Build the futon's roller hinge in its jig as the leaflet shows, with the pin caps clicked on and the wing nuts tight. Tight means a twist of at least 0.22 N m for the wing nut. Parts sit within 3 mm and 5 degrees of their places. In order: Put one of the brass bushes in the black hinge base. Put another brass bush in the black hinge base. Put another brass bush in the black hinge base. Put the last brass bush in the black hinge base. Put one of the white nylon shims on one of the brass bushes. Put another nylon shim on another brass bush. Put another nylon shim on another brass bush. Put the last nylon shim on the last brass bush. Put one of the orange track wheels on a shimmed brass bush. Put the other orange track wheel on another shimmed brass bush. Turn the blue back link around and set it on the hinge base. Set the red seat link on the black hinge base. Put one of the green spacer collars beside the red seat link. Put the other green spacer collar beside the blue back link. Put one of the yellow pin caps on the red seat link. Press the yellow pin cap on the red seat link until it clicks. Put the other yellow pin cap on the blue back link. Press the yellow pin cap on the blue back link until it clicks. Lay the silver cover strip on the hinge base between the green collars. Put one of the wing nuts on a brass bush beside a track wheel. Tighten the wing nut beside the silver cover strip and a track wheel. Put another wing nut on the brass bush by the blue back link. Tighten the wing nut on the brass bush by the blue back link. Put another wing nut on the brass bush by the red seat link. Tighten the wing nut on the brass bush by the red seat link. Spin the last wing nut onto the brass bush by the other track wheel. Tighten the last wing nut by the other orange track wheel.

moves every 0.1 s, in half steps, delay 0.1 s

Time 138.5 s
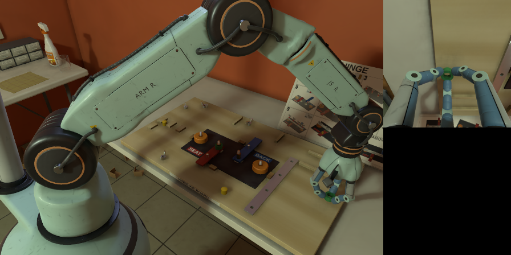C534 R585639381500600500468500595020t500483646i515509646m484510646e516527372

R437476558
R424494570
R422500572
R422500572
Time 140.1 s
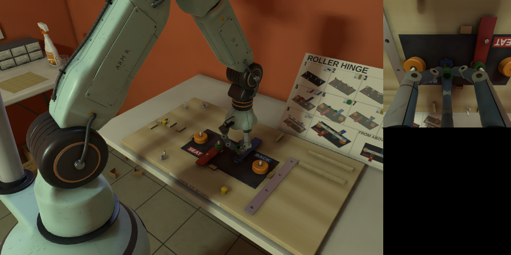C534 R532640429500600500468500595020t500483646i515509646m484509646e488509396

hold
hold
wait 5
R498502498
R498504498
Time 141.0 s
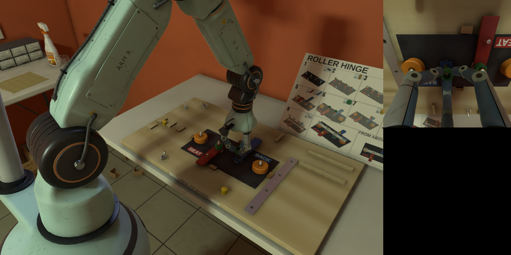C534 R532641429500600500468500595020t500483646i515509646m484509646e489510397

R500506498
R500508500
R500510500
R500510500
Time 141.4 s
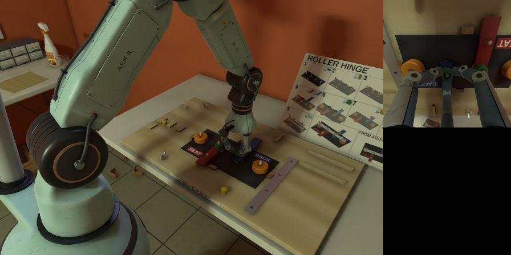C534 R531642428500600500468500595020t500483646i515509646m484509646e490511397

R500510500
R500508500
R500508500
R500510500
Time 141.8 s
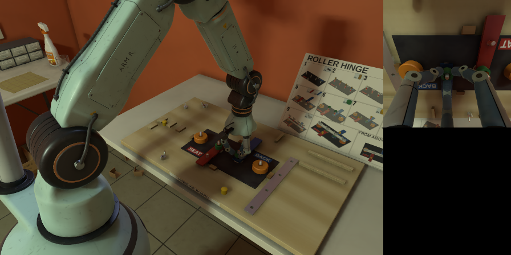C534 R531644428500600500468500595020t500483646i515509646m484509646e490511398

R500510500
R500506500
hold
hold
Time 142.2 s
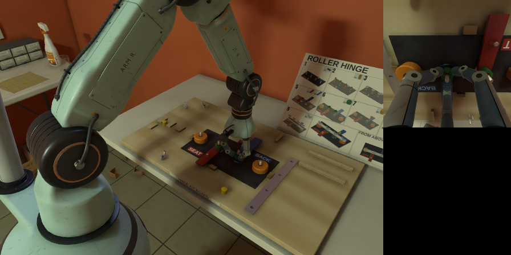C534 R531646428500600500468500595020t500483646i515509646m484509646e491512398

Rt500507497i492494496m509494496
Rt500503499i497498499m503498499
R500498500t500499500i501501500m499501500
R500496500t500497500i503502500m497502500
Rt500496500i504502500m496502500
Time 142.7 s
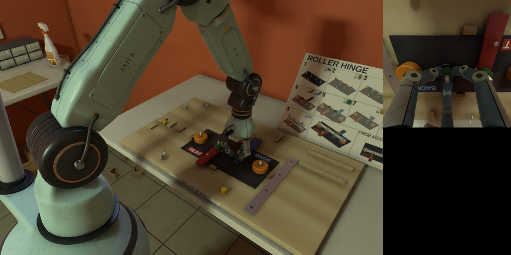C534 R531646428500600500468500595023t500481646i517510646m483510646e491512398

R500496500
R500484500t500497500m498501500
R498468498t500497500m499501500
R491456482i501501500m499501500
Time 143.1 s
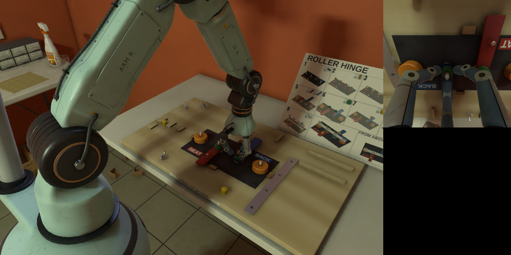C534 R531643428500600500468500595030t500478646i520512646m480512646e490511398

R485452462i501501500
R474464437t500499500
R466482417
R461496410
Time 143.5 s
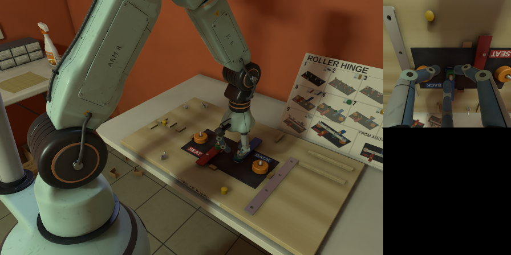C534 R527635418500600500468500595033t500476646i521512646m479512646e484504391

R463502413
R466508417
R470516426i501500500
R480528451
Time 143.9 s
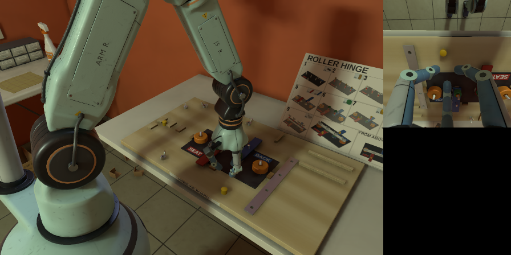C534 R519636398500600500468500595033t500475646i521512646m479512646e480497381

R488538471
R496534489
R498524498
hold
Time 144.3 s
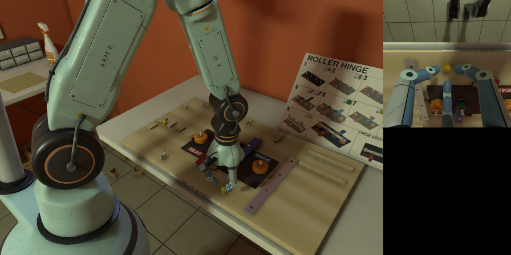C534 R517643394500600500468500595034t500475646i522512646m479512646e484500382

R500502500
hold
hold
hold
R500514500t500501500i499499500m501499500
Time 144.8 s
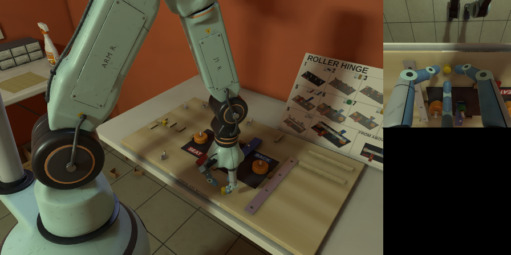C534 R517643394500600500468500595034t500475646i522512646m479512646e485501383

R500524500t500505499i494497498m506496498
R500524500t500501500i499499500m501499500
R500520500t500505499i494497498m506496498
Rt500501500i500500501m500500501
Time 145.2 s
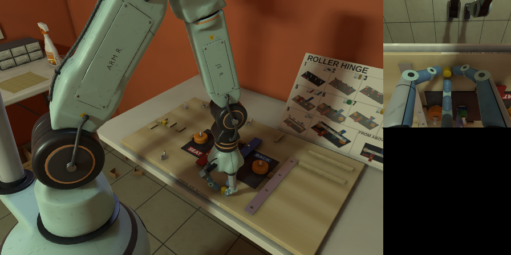C534 R517648394500600500468500595027t500478646i519511645m482510645e488503384

Rt500505498i494497498m506497498
Rt500500501i500500501m500500501
Rt500504499i495497498m505497498
Rt500501502i499499502m501499502
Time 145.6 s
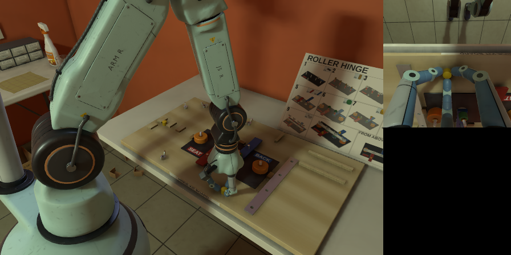C534 R517649394500600500468500595021t500481646i516509645m485509645e489504385

Rt500503501
Rt500502501i499500502m501500502
Rt500505500i496498500m504498500
Rt500505500
Rt500501499i498499499m502499499
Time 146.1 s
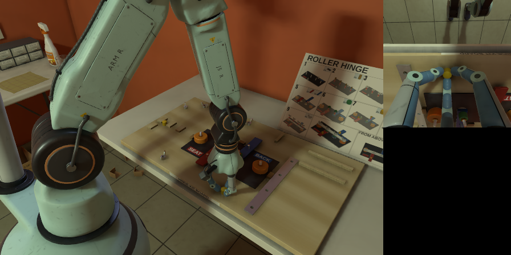C534 R517649394500600500468500595015t500484647i514508647m487508647e489504385

Rt500504497i493496496m507496496
Rt500508495i488493493m512493493
Rt500511495i486492492m514492492
hold
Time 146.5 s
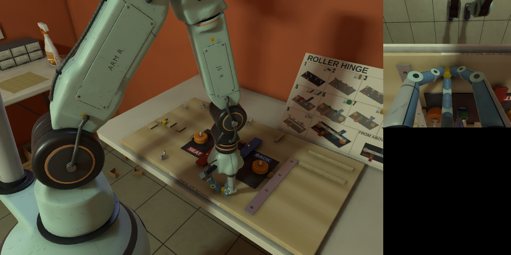C534 R517649394500600500468500595013t500485646i513507646m488507646e489504385

hold
R500482502m512492493
R498464508
R489452532
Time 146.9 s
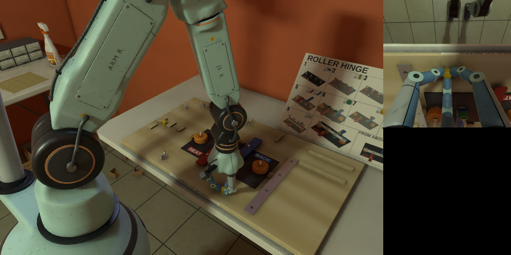C534 R517646394500600500468500595013t500485646i513508646m488507646e486502384

R481448561
R476462585
R472482596
R471496598
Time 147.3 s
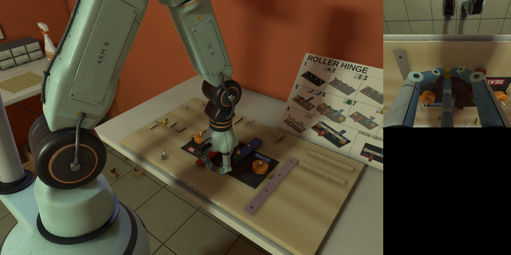C534 R514637406500600499468501595013t500485646i512508646m488507646e479498385

R472502596
R477508579
R482514559502500500500
R488518536
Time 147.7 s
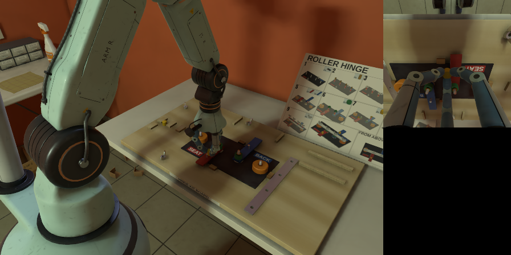C534 R508638425500600499468501595013t500485646i512508646m488507646e476501394

R497518516
R500512502
hold
Rt500510495i488492493
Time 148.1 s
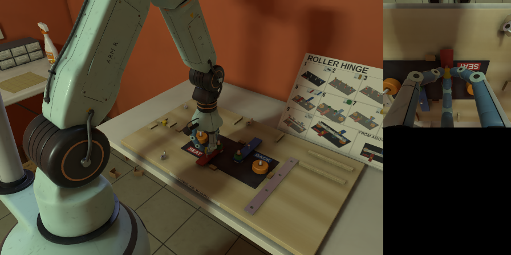C534 R506641430500600500468500595013t500485646i512508646m488507646e477503398

hold
hold
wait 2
R500502500
hold
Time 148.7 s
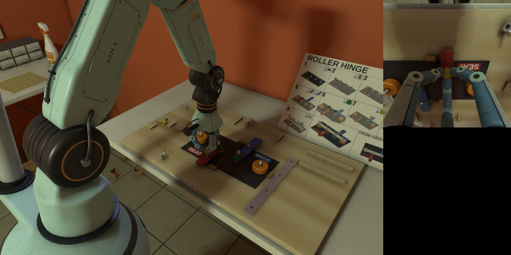C534 R506641430500600500468500595013t500485646i513507646m488507646e477503398

R500504500
R500506500
R500508500
R500508500
